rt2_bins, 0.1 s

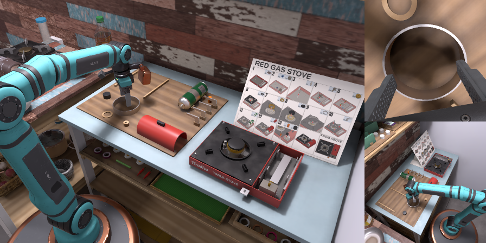R 491 158 62, 0 0 -100, 34 94 0, 84. Camera -112 -799 830, 55 54 -64, 70 -71 0

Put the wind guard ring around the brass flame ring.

0 127 128 122 128 128 128 61
